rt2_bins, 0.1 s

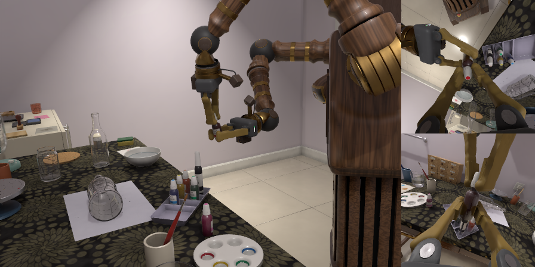R 428 134 170, 54 84 -2, 84 -54 0, 17. L 435 139 222, 3 -23 -97, 3 97 -23, 15. Camera 148 1036 418, 33 -91 -25, -94 -33 -6

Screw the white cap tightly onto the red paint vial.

0 128 128 128 129 128 128 238 128 128 128 131 122 95 255
